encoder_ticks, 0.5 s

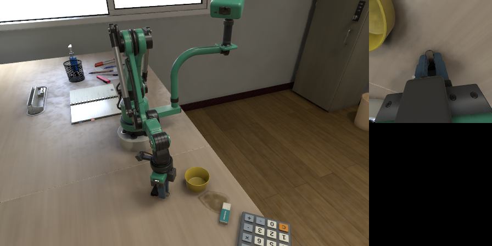R joints 0 29 158 0 90 -50, 271 -1 13, 0 0 -100, 76 -65 0, 13. Camera 700 -126 552, -75 33 -57, 40 92 0
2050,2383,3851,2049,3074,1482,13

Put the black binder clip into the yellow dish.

2055,2278,3768,2080,3047,1476,0
